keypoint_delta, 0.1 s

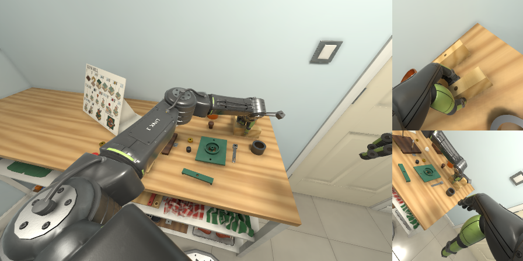R 340 206 108, -1 100 0, -18 0 98, 96, tips 15 -12 123, 21 106 124, 4 106 125, -13 107 122, -28 104 102. L 257 473 540, -1 100 1, -20 0 -98, 24, tips 15 -27 124, 24 -65 125, 6 -65 125, -10 -40 60, -21 -40 55. Base. Head 36 41. Camera 506, 0 66 75, 100 0 0

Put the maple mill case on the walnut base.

R500500500500500500500500500t500500500i500500500m500500500r500500500l500500500 L499491501504499514498500484t502477492i498512496m500511495r500500498l500500498 B500500500
